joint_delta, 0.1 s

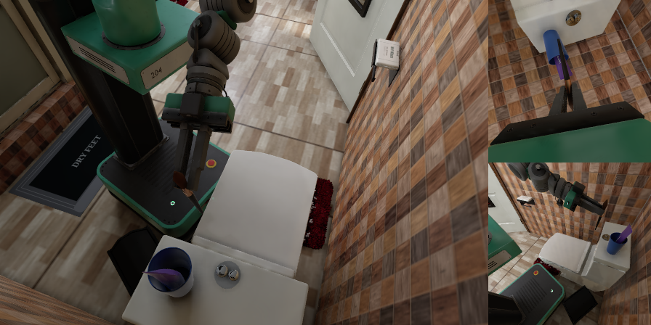R joints -2 13 25 119 58 -11 -114, 494 -269 956, 41 -82 -40, 91 40 12, 14. Torso joints 512. Camera 697 -411 1352, -31 48 -82, 81 58 3

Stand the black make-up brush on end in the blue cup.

R591513495491471377390496
